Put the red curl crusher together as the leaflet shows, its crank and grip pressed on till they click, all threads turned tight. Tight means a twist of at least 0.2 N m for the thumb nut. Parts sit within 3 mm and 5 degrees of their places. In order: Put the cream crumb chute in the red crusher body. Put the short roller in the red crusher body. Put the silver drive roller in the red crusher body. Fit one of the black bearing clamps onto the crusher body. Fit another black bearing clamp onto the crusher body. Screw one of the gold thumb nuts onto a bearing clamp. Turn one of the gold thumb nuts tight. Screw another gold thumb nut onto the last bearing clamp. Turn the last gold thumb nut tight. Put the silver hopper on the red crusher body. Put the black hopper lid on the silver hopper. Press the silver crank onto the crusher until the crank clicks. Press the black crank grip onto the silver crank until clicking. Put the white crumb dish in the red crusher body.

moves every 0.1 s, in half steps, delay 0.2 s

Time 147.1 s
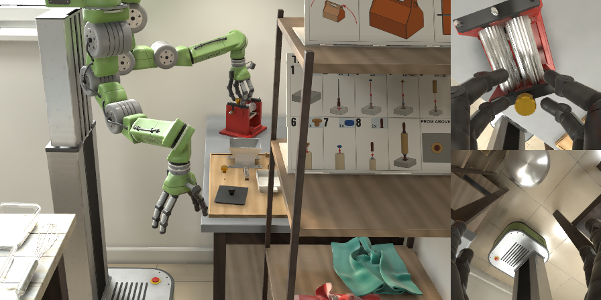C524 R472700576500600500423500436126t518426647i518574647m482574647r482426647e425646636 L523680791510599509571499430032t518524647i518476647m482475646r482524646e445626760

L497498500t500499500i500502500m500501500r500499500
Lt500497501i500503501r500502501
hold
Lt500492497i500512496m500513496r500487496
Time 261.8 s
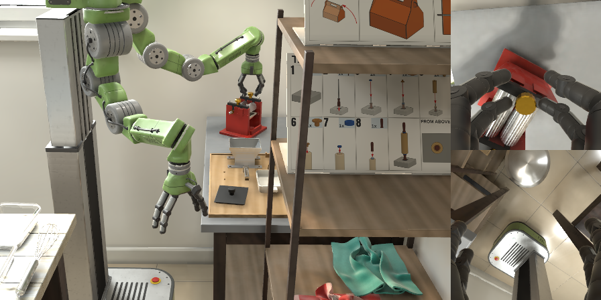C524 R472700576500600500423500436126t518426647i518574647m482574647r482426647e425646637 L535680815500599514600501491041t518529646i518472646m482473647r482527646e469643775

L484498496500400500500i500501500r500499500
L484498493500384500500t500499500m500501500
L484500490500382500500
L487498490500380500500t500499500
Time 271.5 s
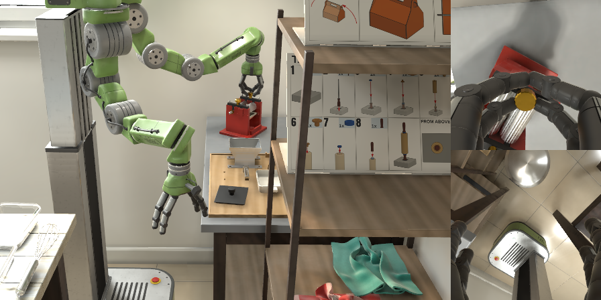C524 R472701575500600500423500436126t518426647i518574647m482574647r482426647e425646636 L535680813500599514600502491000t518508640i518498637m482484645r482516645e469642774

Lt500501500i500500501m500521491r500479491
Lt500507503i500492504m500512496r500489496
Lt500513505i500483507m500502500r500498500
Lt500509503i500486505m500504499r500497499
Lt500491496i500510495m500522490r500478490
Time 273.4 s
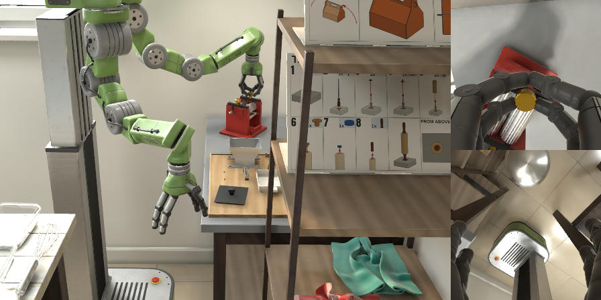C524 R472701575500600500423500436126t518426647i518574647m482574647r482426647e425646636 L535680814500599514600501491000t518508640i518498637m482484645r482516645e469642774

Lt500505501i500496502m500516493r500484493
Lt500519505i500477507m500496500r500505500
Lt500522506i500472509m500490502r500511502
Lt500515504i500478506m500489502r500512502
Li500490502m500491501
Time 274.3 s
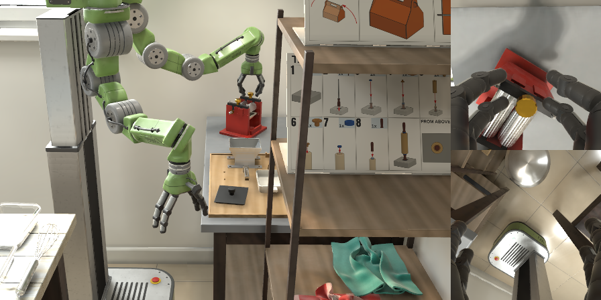C524 R472700576500600500423500436126t518426647i518574647m482574647r482426647e425646637 L534680815498599514600501509042t518530646i518471647m482472647r482528647e469641775

L487498496500412500500t500499500i500501500
L487498493500412500500t500501500r500499500
L490498496500434500500t500495500i500506500m500506500r500494500
L494498497500468500500t500489500i500512500m500512500r500488500
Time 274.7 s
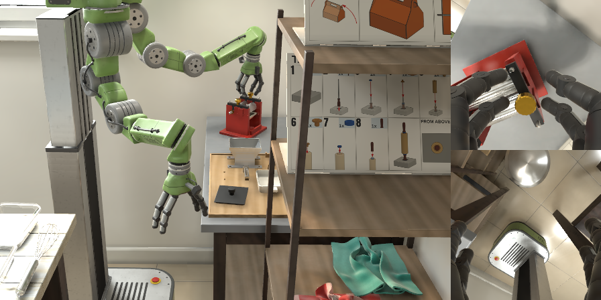C524 R472700576500600500423500436126t518426647i518574647m482574647r482426647e425646637 L532680814490599510576501565041t518529646i518472647m482473647r482527647e471637775

L497498497500492500500t500489500i500512500m500512500r500489500
L499498499i500506500m500506500r500494500
Lt500496500i500504499m500500499r500499499
Lt500498499i500506498m500508497r500491497
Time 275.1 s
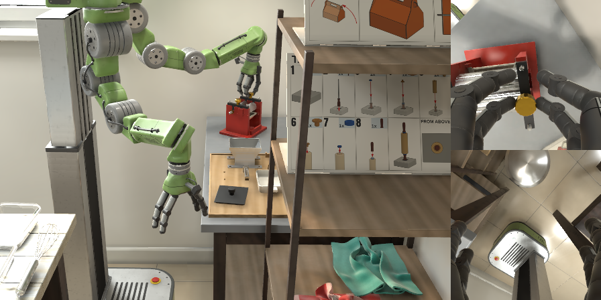C524 R472700576500600500423500436126t518426647i518574647m482574647r482426647e425646637 L532680814489599509565501576018t518517646i518483647m482481648r482519648e471636776

Lt500489495i500518492m500522491r500478491
Lt500480490i500530484m500535482r500465482
Lt500478488i500531480m500541475r500458475
Lt500486492i500520488m500537479r500463479
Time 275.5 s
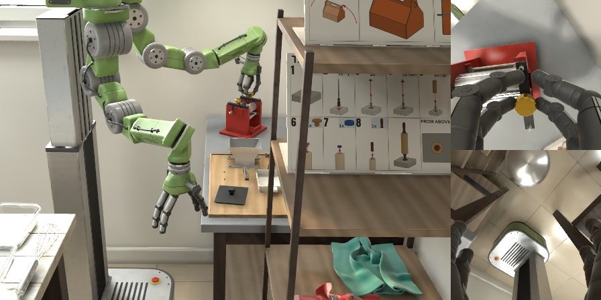C524 R472700576500600500423500436126t518426647i518574647m482574647r482426647e425646637 L532680814489599509566501576000t518508643i518497641m482482647r482518647e471636776

L501496501500528500500t500493496i500510494m500528486r500471486
L506496506500574500500t500501500i500500499m500519493r500481492
L506498506500578500500t500507502i500491504m500509497r500491497
L500498503500544500500t500509503i500488505m500507498r500494498
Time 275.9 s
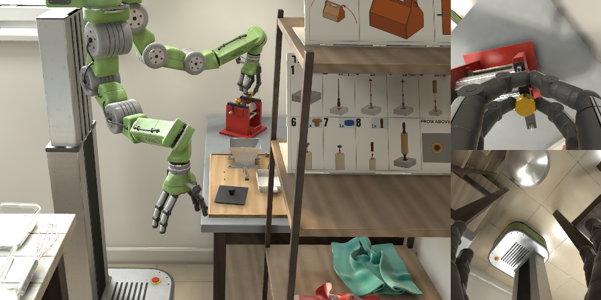C524 R472700576500600500423500436126t518426647i518574647m482574647r482426647e425646637 L533680814491599511581501559000t518509643i518497641m482482647r482517647e471637775

Lt500506502i500491504
Lt500492497i500510495m500522491r500477491
Lt500479490i500528484m500536481r500464480
Lt500477488i500531480m500541475r500458475
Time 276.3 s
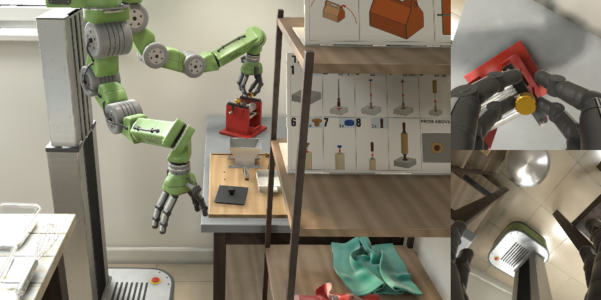C524 R472700576500600500423500436126t518426647i518574647m482574647r482426647e425646637 L533680815493599512591501543008t518514644i518490644m482482647r482518647e470639775

L497498500500506500500t500487493i500518489m500537479r500462479
L501498501500532500500t500494497i500509495m500529486r500471486
L506498503500558500500t500501500i500499500m500519492r500480492
L506498503501572499500t500508502i500490504m500509497r500490497
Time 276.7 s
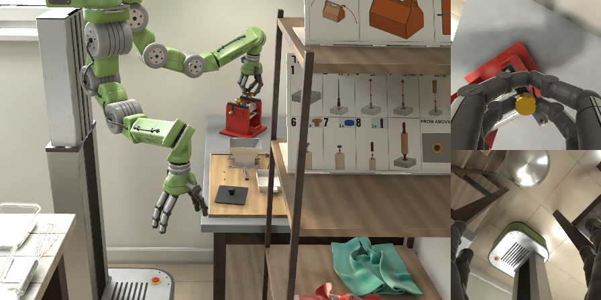C524 R472700576500600500423500436126t518426647i518574647m482574647r482426647e425646637 L533680815494599513594501535000t518508642i518498640m482483646r482518647e470640775

L504498501501568499500t500509503i500488505m500506498r500493498
L501498504500542500500t500501501i500498501m500515495r500486495
L500500506500516500500t500487494i500517491m500530486r500470486
Lt500476487i500532479m500542475r500458474
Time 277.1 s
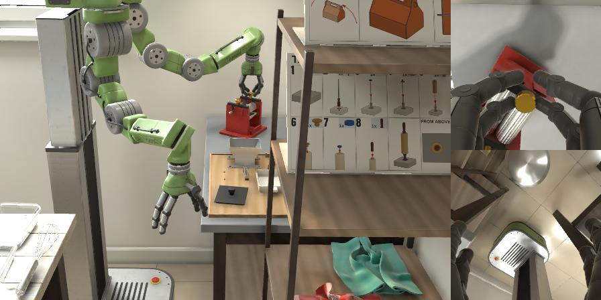C524 R472700575500600500423500436126t518426647i518574647m482574647r482426647e425646636 L535680815500599514600501493011t518516645i518489644m482482647r482518647e469643775

Lt500482490i500525484
L497498503500500500500t500485492i500520487m500540476r500460476
Lt500495496i500508495m500529485r500471485
Lt500511502i500487504m500507496r500494496
Lt500521505i500473507m500492500r500509500
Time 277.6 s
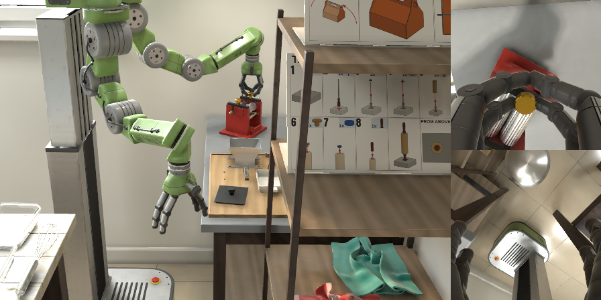C524 R472700576500600500423500436126t518426647i518574647m482574647r482426647e425646637 L535680815500599514600501491000t518509642i518498639m482483647r482517647e469643775

Lt500519505i500473507m500490500r500510500
Li500483504m500490501r500510501
Lt500503500i500494501m500495500r500505500
Lt500499500m500499500r500501500
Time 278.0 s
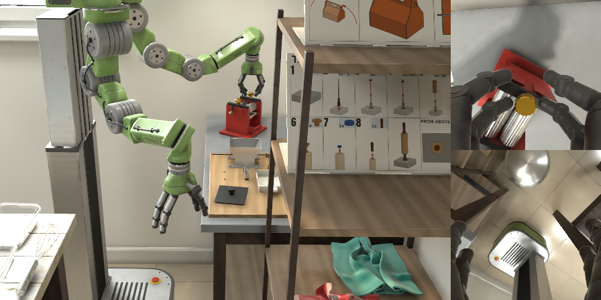C524 R472700576500600500423500436126t518426647i518574647m482574647r482426647e425646637 L535680815500599514600501491040t518529646i518472647m482474646r482526647e469643775

Lt500499500
Li500501500r500499500
Lt500499500
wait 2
L497476497t500499500i500501500
L496452493501498496500t500503500i500497500m500497500r500503500
L492442470503488480500t500509500i500492500m500491500r500509500
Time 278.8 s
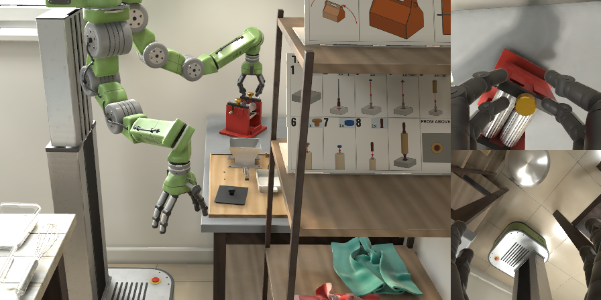C524 R472700576500600500423500436126t518426647i518574647m482574647r482426647e425646637 L535680815500599514600501492039t518528646i518472647m482473646r482527647e469642775

L485450444504474465500t500514500i500486500m500486500r500514500
L479460418499466455500t500516500i500483500m500483500r500517500
L477470406495462453500t500517500i500482500m500482500r500518500
Re501498499 L477482400488460455500t500517500i500482500m500482500r500518500e427560446
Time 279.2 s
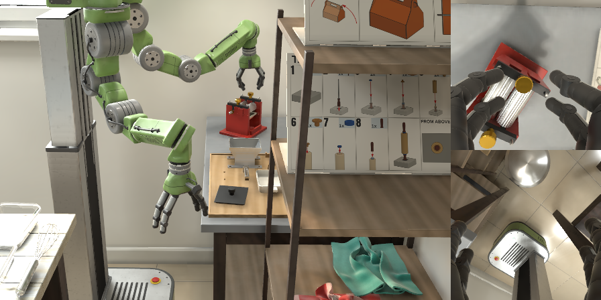C524 R472700576500600500423500436126t518426647i518574647m482574647r482426647e424646637 L534669808515597517599484503060t518539646i518462647m482462647r482538647e460647768

L479492396484460456500t500517500i500482500m500482500r500518500
L480502394477462461500t500515500i500485499m500485500r500515500
L480506394471462466500t500509500
L480514394466464472500
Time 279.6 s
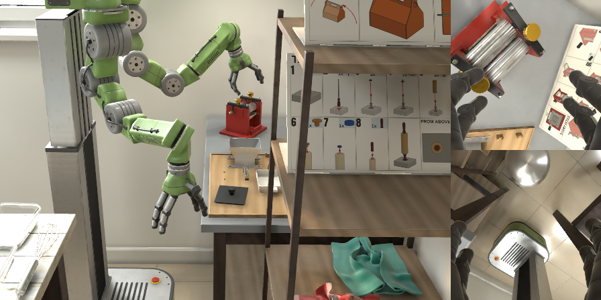C524 R471700576500600500423500436126t518426647i518574647m482574647r482426647e425646636 L530665787541589518584455532106t518561647i518439647m482439647r482560647e445658757

L481520396463464481500
L481526396460464486500
L480528397460464492500
L481532398460466498500
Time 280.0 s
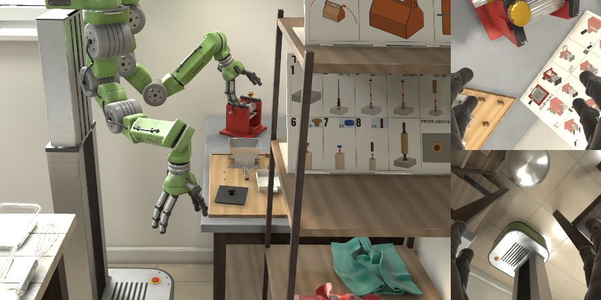C524 R472700576500600500423500436126t518426647i518574647m482574647r482426647e425646636 L526668765553584510563453562118t518568647i518433646m482433647r482567647e431663751

L483534400462466502500
L483538403463464506500
L483540403466462509500
L483544405470462508500
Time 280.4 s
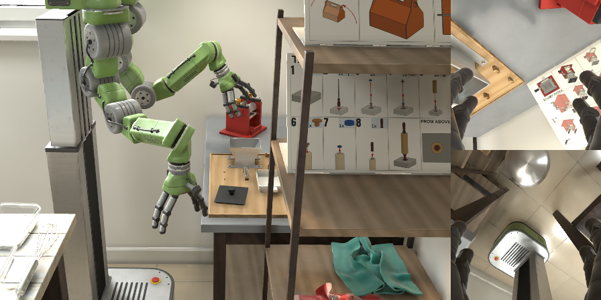C524 R472700576500600500423500436126t518426647i518574647m482574647r482426647e425646636 L523675744553585501543473586118t518568647i518433646m482433647r482567647e425663748

L483546405475460509500
L485544415479462507500
L486536428483466503500
L488528446487476502500
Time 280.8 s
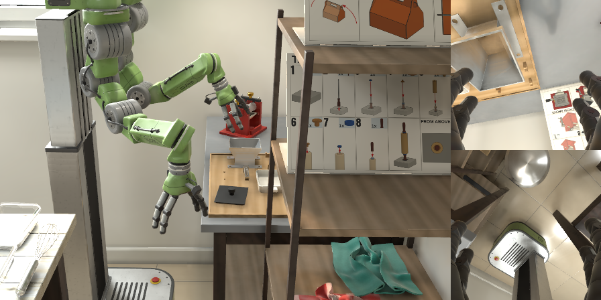C524 R472700576500600500423500436126t518426647i518574647m482574647r482426647e425646636 L519684724547588499517492598118t518568647i518433646m482433647r482567647e424663746

L491520463492484500500
L494510483496492499500
hold
L499498501
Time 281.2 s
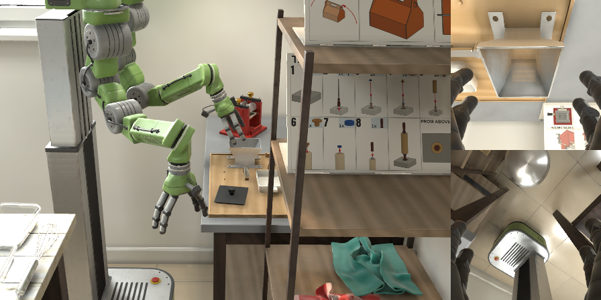C524 R472700575500600500423500436126t518426647i518574647m482574647r482426647e425646636 L518690714547588500501500600118t518568647i518433646m482433647r482567647e424664745

hold
L501502501
L509516503
L520530503499500501500
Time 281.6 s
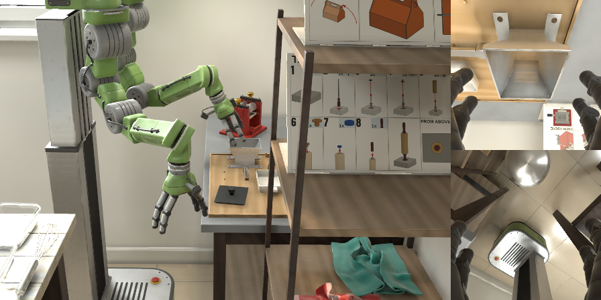C524 R472700576500600500423500436126t518426647i518574647m482574647r482426647e425646636 L518690713547588500500500600118t518568647i518433646m482433647r482567647e424664745

L523538502
L521538501500500500500
L517532503
L513526501
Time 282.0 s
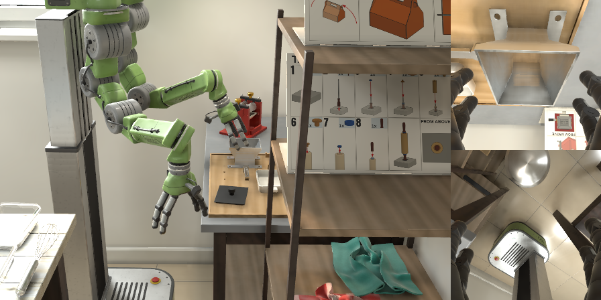C524 R472700575500600500423500436126t518426647i518574647m482574647r482426647e425646636 L522696713546589499500500600118t518568647i518433646m482433647r482567647e426665744

L506516503
hold
hold
Lt500496500i500503500m500502500r500498500
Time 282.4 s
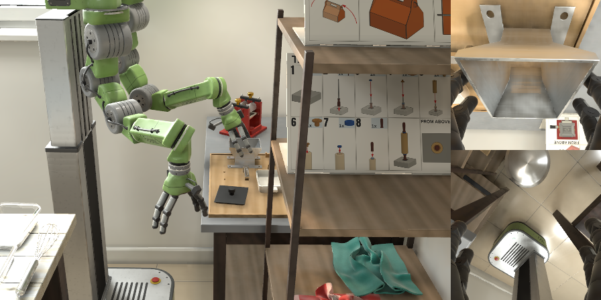C524 R472700576500600500423500436126t518426647i518574647m482574647r482426647e425646636 L524701714546589500500500600118t518568647i518433646m482433647r482567647e427665744

Lt500491500i500509500m500508500r500493500
Lt500488500i500512500m500511500r500489500
Lt500491500i500512500m500511500r500490500
Lt500494500i500505500m500504500r500491500
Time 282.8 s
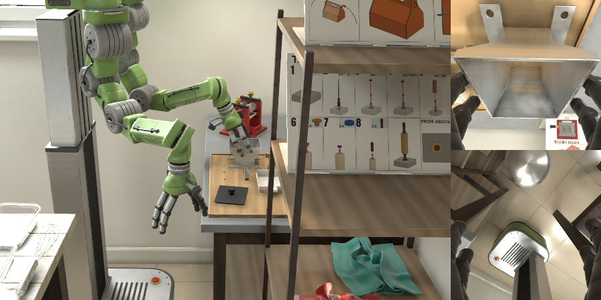C524 R472700576500600500423500436126t518426647i518574647m482574647r482426647e425646636 L524701714546589500500500600101t518559647i518442646m482441647r482560647e427665744

Lt500496500i500504500m500499500r500501500
Lt500503501i500507501m500508501r500493501
Lt500487501i500532497m500534498r500468498
Lt500468497i500552487m500556489r500445489
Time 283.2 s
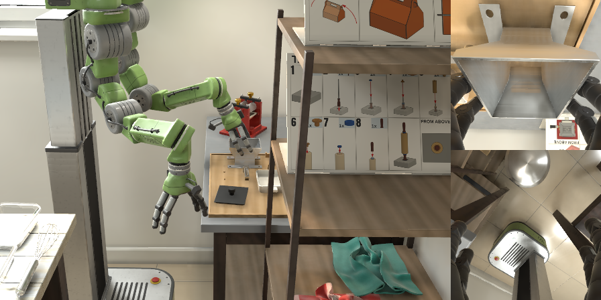C524 R472700576500600500423500436126t518426647i518574647m482574647r482426647e425646636 L524701714546589500500500600090t518554647i518448647m482443647r482556647e427665744

Lt500458494i500559481m500563483r500435482
Lt500461494
Lt500465495i500557482m500562483r500438483
Lt500468496i500555484m500559485r500442486
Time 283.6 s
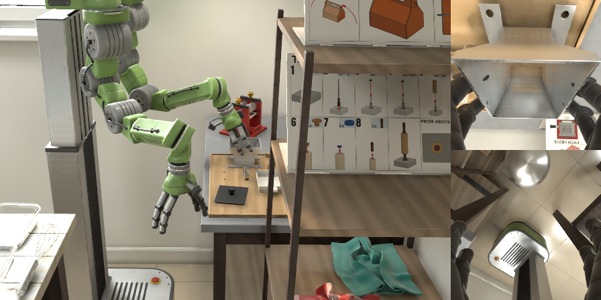C524 R472700576500600500423500436126t518426647i518574647m482574647r482426647e425646636 L524701714547588500500500600083t519551647i518451647m482445647r482554647e427665744

Lt500471498i500551487m500556488r500445489
Lt500474498i500547489m500551490r500450491
Lt500477499i500543491m500547492r500454493
Lt500479500i500540493m500544494r500457495
L497498503t500480500i500538494m500542495r500459495
Lt500481501i500536495m500540496r500460496
L497496503
Lt500480500i500537494m500541495r500459495
Lt500477499i500540493m500544494r500456494
Lt500476499i500541492m500545493r500455493
L497484503i500542492m500546493r500454493
L497460503
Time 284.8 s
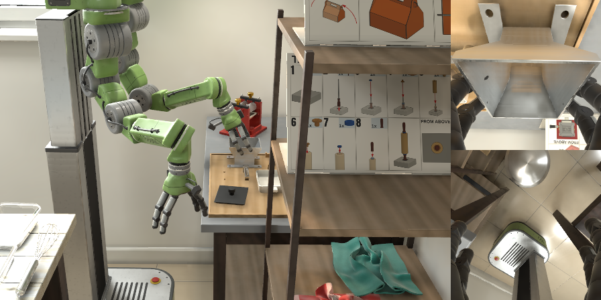C524 R472700576500600500423500436126t518426647i518574647m482574647r482426647e425646636 L524701714547589500500500600084t519551647i518451647m482445647r482554647e427665744

L499434513496494499500t500476499
L499414533490484496500
L498406551487478493500
L498404565487476490500
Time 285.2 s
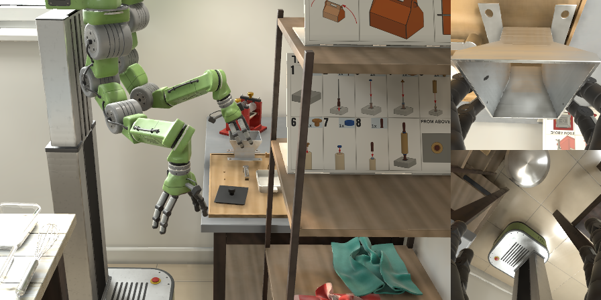C524 R472700575500600500423500436126t518426647i518574647m482574647r482426647e425646636 L524690716548588499496503600084t519551647i518451647m482445647r482554647e428663744

L498408574487476490500
L500410578489474492500
L500416581490474493500
L500424586493472493500
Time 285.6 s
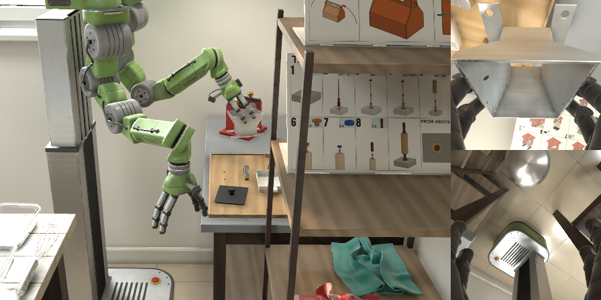C524 R472700576500600500423500436126t518426647i518574647m482574647r482426647e425646636 L525671730553585500480513597084t519551647i518451647m482445647r482554647e428660746

L500434595494470494500
L500448603497468497500
L500460609500468503500
L500472612503466506500
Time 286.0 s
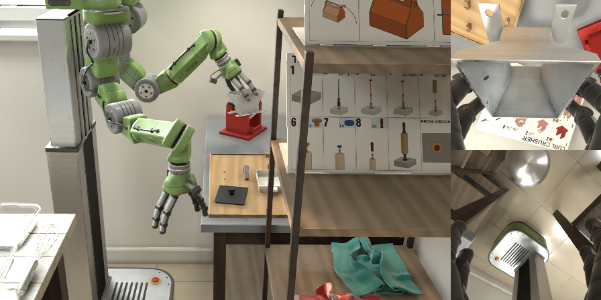C524 R472700576500600500423500436126t518426647i518574647m482574647r482426647e425646636 L526657749556583507461519590084t519551647i518451647m482445647r482554647e432655748

L502482610506464508500
L502490610507462510500
L502498607507462513500
L502508605506462514500
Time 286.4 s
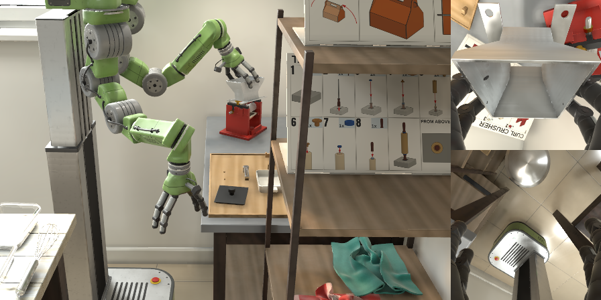C524 R472700576500600500423500436126t518426647i518574647m482574647r482426647e425646636 L526654772547585522439514578084t519551647i518451647m482445647r482554647e438650752

L501514593506466514500
L501516582507470513500
L501514565507474510500
L499508544506482506500
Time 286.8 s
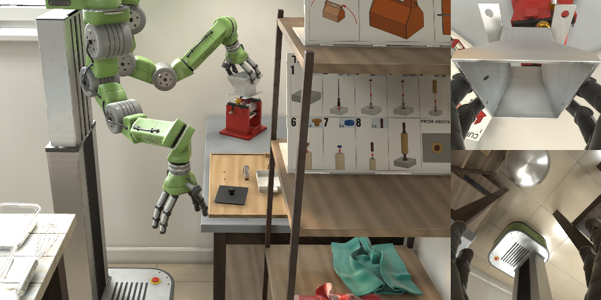C524 R472700576500600500423500436126t518426647i518574647m482574647r482426647e425646636 L527657792531588535421504561084t519551647i518451647m482445647r482554647e446646756

L499504524503490503500
hold
hold
hold
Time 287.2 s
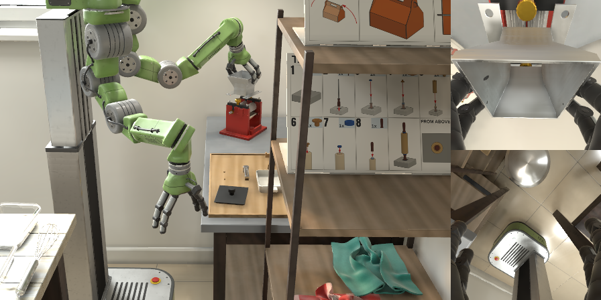C524 R472700576500600500423500436126t518426647i518574647m482574647r482426647e425646637 L527658799525589539416500554084t519551647i518451647m482445647r482554647e449645758

L497498500
hold
L497500500
hold
hold
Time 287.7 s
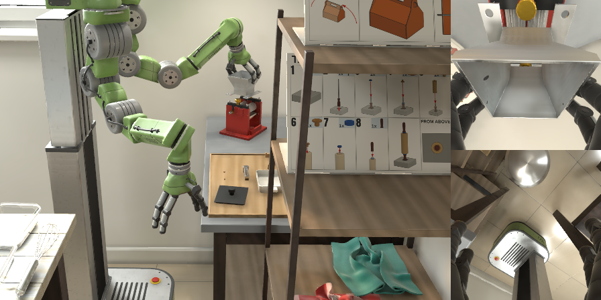C524 R472700576500600500423500436126t518426647i518574647m482574647r482426647e425646637 L527658799525588539416500554084t519551647i518451647m482445647r482554647e449645758

hold
L500502500501500499500
L501508499503502497500
L499516499
L497522500
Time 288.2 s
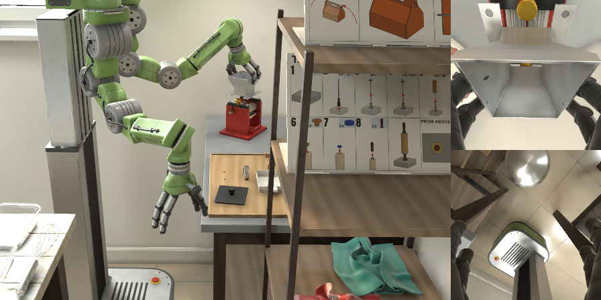C524 R472700576500600500423500436126t518426647i518574647m482574647r482426647e425646637 L527659799526588540416500555084t519551647i518451647m482445647r482554647e448646758

L497526500
L497526500
L497522500
L497518500
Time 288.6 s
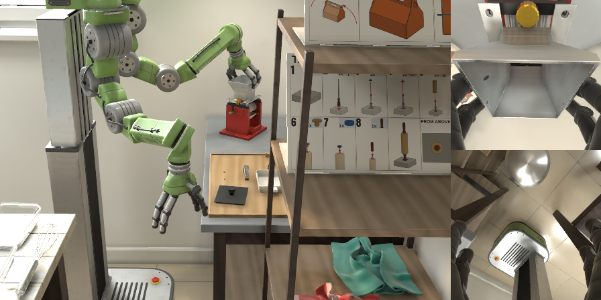C524 R472700576500600500423500436126t518426647i518574647m482574647r482426647e425646637 L528665799527588540416500555084t519551647i518451647m482445647r482554647e447649757

L497512497
hold
hold
L497502500t500488501i500522499m500524500r500476500
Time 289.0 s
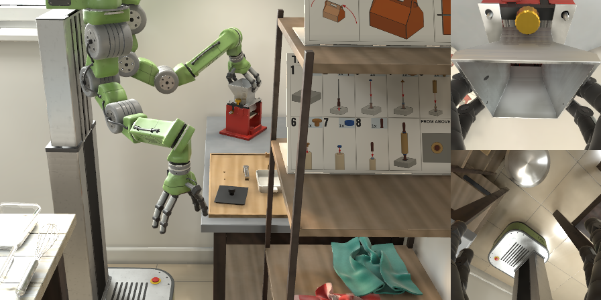C524 R472700576500600500423500436126t518426647i518574647m482574647r482426647e425646637 L528667799527587540416501555084t519551647i518451647m482445647r482554647e446650757

Lt500501500i500501500m500500501r500500501
Li500499500m500499500r500501500
Lt500501500i500499500m500499500r500501500
Lt500501500i500499500m500499500r500501500
Lt500502500i500498500m500498500r500502500
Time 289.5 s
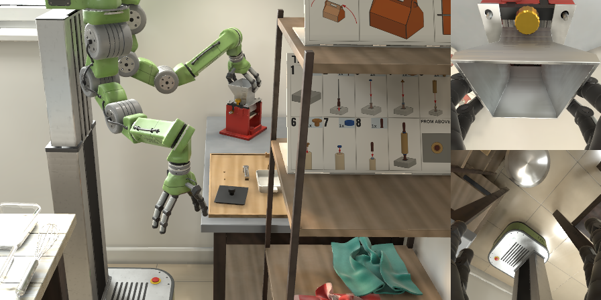C524 R472700576500600500423500436126t518426647i518574647m482574647r482426647e425646637 L527667799527588540416500555089t519554647i518448647m482443647r482557647e446650757

Lt500509500i500487500m500492500r500509500
Lt500510500i500488500m500493500r500508500
Lt500506500i500492500m500497500r500504500
L497498500
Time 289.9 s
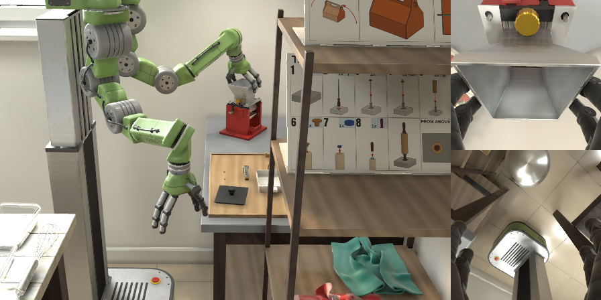C524 R472700576500600500423500436126t518426647i518574647m482574647r482426647e425646636 L527668799527588540417500555108t519562647i518438647m482436647r482564647e446650757

hold
hold
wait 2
L493478490
L484456476t500497500i500502500m500501500r500499500
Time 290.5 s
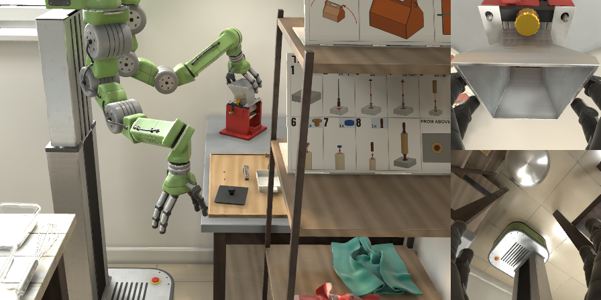C524 R472700576500600500423500436126t518426647i518574647m482574647r482426647e425646636 L527668799527588540416500555112t519564647i518436647m482436647r482564647e445650757

L471446452497496497500t500491500i500507500m500507500r500493500
L461454431491494494500t500488500i500511500m500511500r500489500
L451464413487492493500i500511500m500510500r500490500
L448474405487492493500t500495500i500511500m500510500r500490500
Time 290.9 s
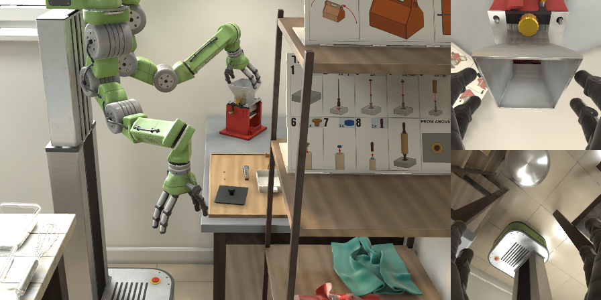C524 R472700576500600500423500436126t518426647i518574647m482574647r482426647e425646637 L524660792528588539416503554101t519558647i518440647m482440647r482560647e442647754

L448482399487492493500t500497500i500511500m500511500r500489500
L450488396486494495500t500496500i500511500m500511500r500489500
L452492395487494496500t500494500i500511500m500511500r500489500
L453494393487494496500t500492500i500512500m500511500r500489500e453484488
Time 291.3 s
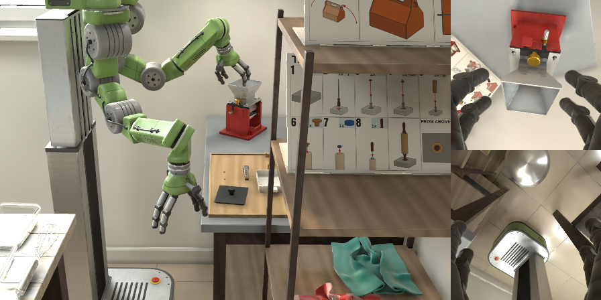C524 R471700576500600500423500436126t518426647i518574647m482574647r482426647e425646636 L513654772531589534413512549079t519550647i518454647m482454647r482546647e431644749

L459498393484492496500t500492500i500511500m500511500r500488500e466490492
L464502390483490495500t500492500i500505500m500505500r500495500e476494493
L471508389483488495500t500489500i500504500m500505500r500495500e484494493
Re500500500 L477512389482484493500t500496499i500508498m500508498r500492498e493494493
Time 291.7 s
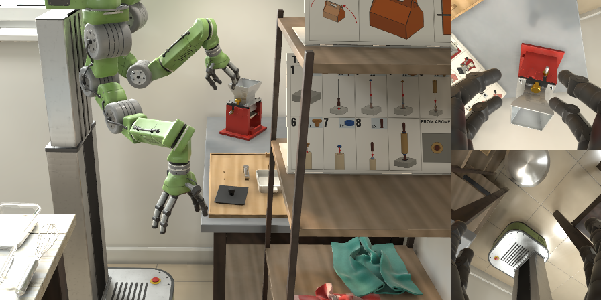C524 R472700576500600500423500436126t518426647i518574647m482574647r482426647e425645636 L505653750533590527412520543057t519541647i518468647m482467647r482533647e423642747

L483516389480480492500t500484496i500526492m500527492r500473492e504500487
L487518387480478492500t500496500i500499500m500499500r500501500e512504481
L490520393479474493500m500492502r500508502
L493522398477472492500
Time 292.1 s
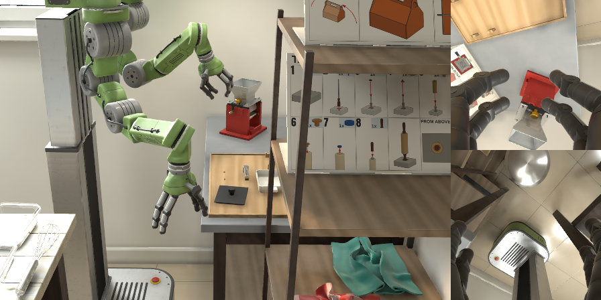C524 R472700576500600500423500436126t518426647i518574647m482574647r482426647e425646636 L501656727536591521409529529027t519527645i518483643m482483643r482517643e423642745

L497526405476470490500
L499528410476468490500t500501500
L499532418476468493500
L500534425476468493500
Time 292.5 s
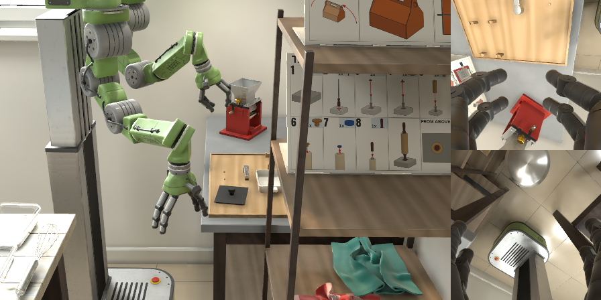C524 R472700575500600500423500436126t518426647i518574647m482574647r482426647e425646636 L500661706537592515407537505043t519529647i518470646m482471647r482529647e426641740

L503534431477466492500
L505534435477466492500
L506536439476466493500
L506538442477466495500
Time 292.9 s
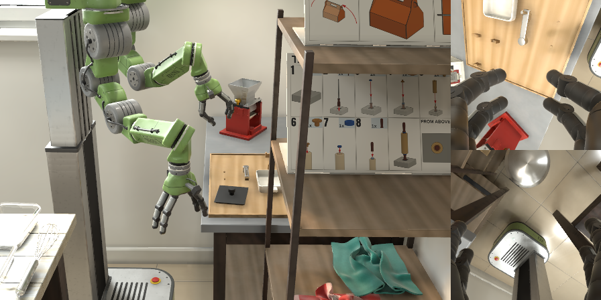C524 R472700575500600500423500436126t518426647i518574647m482574647r482426647e425646636 L500668690539592510411540477044t519530647i518470646m482471647r482530647e428642735

L508538446477466495500
L508538449477468495500
L509538450477466495500
L506536450476466496500
